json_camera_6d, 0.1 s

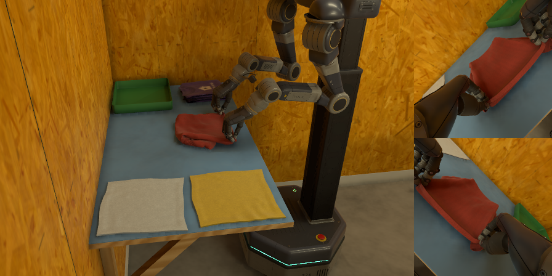R 64 -116 1652, -4 87 48, -93 14 -34, 0, tips 10 46 123, 18 54 126, 2 56 126, -12 48 122, -28 50 109. L 100 -7 1467, -4 86 51, 100 8 -5, 0, tips 15 -40 126, 21 -54 127, 5 -53 125, -13 -47 122, -27 -49 109. Base. Camera 1564, -1 -87 -50
{"right": {"position": [0.064, -0.116, 1.652], "rotation": [0.365, 0.464, -0.807, -0.930, 0.140, -0.340], "gripper": 0.000, "thumb": [0.010, 0.046, 0.123], "index": [0.018, 0.054, 0.126], "middle": [0.002, 0.056, 0.126], "ring": [-0.012, 0.048, 0.122], "little": [-0.028, 0.050, 0.109]}, "left": {"position": [0.100, -0.007, 1.467], "rotation": [0.085, -0.501, 0.861, 0.995, 0.082, -0.051], "gripper": 0.000, "thumb": [0.015, -0.040, 0.126], "index": [0.021, -0.054, 0.127], "middle": [0.005, -0.053, 0.125], "ring": [-0.013, -0.047, 0.122], "little": [-0.027, -0.049, 0.109]}, "base": [0.000, 0.000, 0.000]}

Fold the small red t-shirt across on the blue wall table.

{"right": {"position": [0.076, -0.121, 1.651], "rotation": [0.365, 0.463, -0.808, -0.930, 0.144, -0.338], "gripper": 0.000, "thumb": [0.019, 0.074, 0.108], "index": [0.020, 0.036, 0.118], "middle": [0.004, 0.047, 0.121], "ring": [-0.012, 0.048, 0.122], "little": [-0.028, 0.050, 0.109]}, "left": {"position": [0.111, -0.012, 1.466], "rotation": [0.086, -0.500, 0.862, 0.995, 0.080, -0.053], "gripper": 0.000, "thumb": [0.019, -0.078, 0.107], "index": [0.019, -0.032, 0.117], "middle": [0.005, -0.043, 0.120], "ring": [-0.013, -0.048, 0.122], "little": [-0.027, -0.049, 0.109]}, "base": [0.000, 0.000, 0.000]}
